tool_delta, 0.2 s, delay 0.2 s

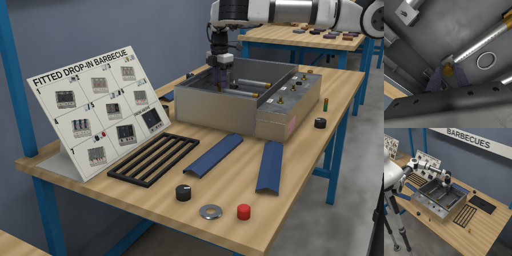R 98 462 1414, 1 100 -1, 58 -1 -82, 31. Base. Camera 543, -1 42 91, 100 2 0

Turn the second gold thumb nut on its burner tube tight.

R500500500500500396500 B500500500
